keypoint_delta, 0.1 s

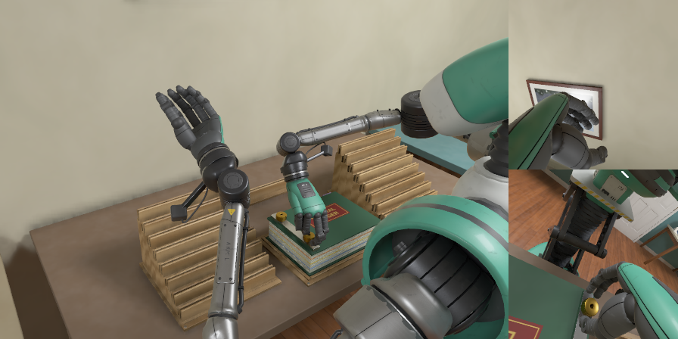R 148 638 844, 0 100 -1, 43 -1 -90, 35, tips 15 22 125, 24 72 125, 6 72 125, -10 40 66, -22 39 60. L -153 269 743, -63 -73 28, -5 -32 -94, 34, tips 15 -22 125, 21 -71 125, 4 -72 126, -13 -72 121, -28 -74 110. Base. Camera 738, 1 48 88, 100 -2 0

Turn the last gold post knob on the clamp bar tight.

R497499500489501497518501505t500500500r500500500l500500500 L500500500500500504500498496t500500500i500500500m500499500l500500500 B500500500
